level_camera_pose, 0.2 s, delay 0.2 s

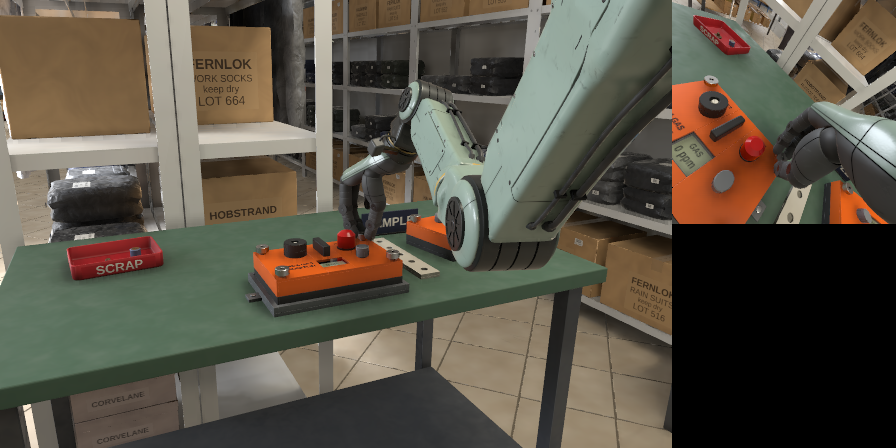R 50 290 953, 0 100 0, -63 0 78, 10, tips 17 41 148, 31 68 149, 8 72 150, -13 52 68. Base. Camera 367, 0 28 96, 100 0 0
R512572488500600500437500578010t500500500i500500500m500500500r500500500 B500500500

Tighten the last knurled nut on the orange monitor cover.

R512572488500600500437500577012t500499500i500502500m500502500r500499500
